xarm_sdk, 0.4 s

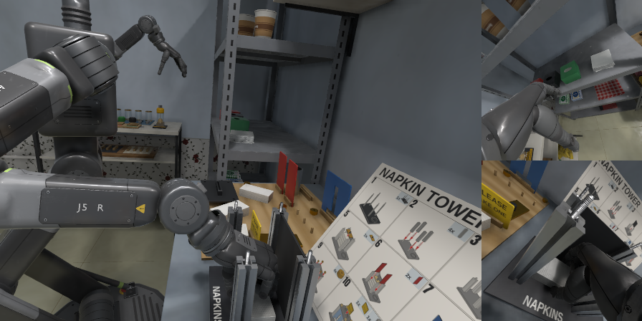R 256 -559 40, 11 -5 -99, 93 -34 12, 32, tips 14 14 124, 16 77 125, 6 45 63, -10 43 56, -22 42 51. L 338 426 400, 0 0 -100, -100 0 0, 96, tips 15 12 123, 21 -106 124, 4 -106 125, -13 -107 122, -28 -104 102. Base. Camera 39 -859 399, 46 83 -30, 88 -46 9
right.set_servo_cartesian([256.0, -559.3, 39.8, 173.0, 0.3, 70.1])
right.set_gripper_position(280)
right.move_thumb(14.1, 14.3, 124.3)
right.move_index(15.8, 77.3, 125.4)
right.move_middle(6.1, 44.7, 63.0)
right.move_ring(-10.1, 42.6, 55.9)
right.move_little(-22.1, 42.3, 50.8)
left.set_servo_cartesian([338.2, 425.5, 400.4, -180.0, 0.1, -89.9])
left.set_gripper_position(850)
left.move_thumb(15.0, 12.0, 123.1)
left.move_index(21.1, -105.6, 124.2)
left.move_middle(4.0, -106.2, 125.3)
left.move_ring(-12.6, -106.9, 121.5)
left.move_little(-28.2, -104.4, 102.2)
base.move(0.0, 0.0, 0.0)

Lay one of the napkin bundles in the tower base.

right.set_servo_cartesian([256.5, -559.5, 40.7, 173.0, 0.3, 70.0])
right.set_gripper_position(313)
right.move_thumb(12.9, 11.3, 124.4)
right.move_index(15.5, 79.5, 125.4)
right.move_middle(6.1, 44.2, 63.6)
right.move_ring(-10.2, 42.8, 55.8)
right.move_little(-21.6, 41.9, 51.1)
left.set_servo_cartesian([338.3, 425.7, 400.2, -180.0, 0.1, -89.9])
base.move(-0.2, -0.2, 0.0)
